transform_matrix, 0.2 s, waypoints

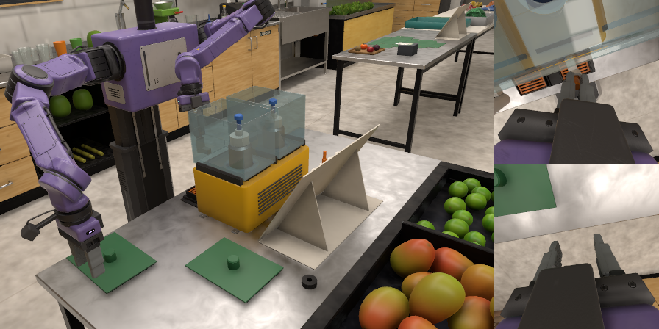R 518 -594 146, 1 0 -100, 100 0 1, 54. L 332 -66 237, 27 -15 -95, -48 -88 0, 10. Base. Camera 1238 -884 718, -58 68 -45, 77 64 -4
right matrix: -0.004 1.000 0.006 0.518 1.000 0.004 0.000 -0.594 0.000 0.006 -1.000 0.146; gripper: 0.054
left matrix: 0.836 -0.477 0.271 0.332 -0.454 -0.879 -0.147 -0.066 0.308 0.000 -0.951 0.237; gripper: 0.010
base: 0.000 0.000 0.000

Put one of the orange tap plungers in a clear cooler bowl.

right matrix: -0.004 1.000 0.005 0.519 1.000 0.004 -0.001 -0.594 -0.001 0.005 -1.000 0.146
left matrix: 0.837 -0.477 0.268 0.333 -0.454 -0.879 -0.146 -0.066 0.305 0.000 -0.952 0.236; gripper: 0.000
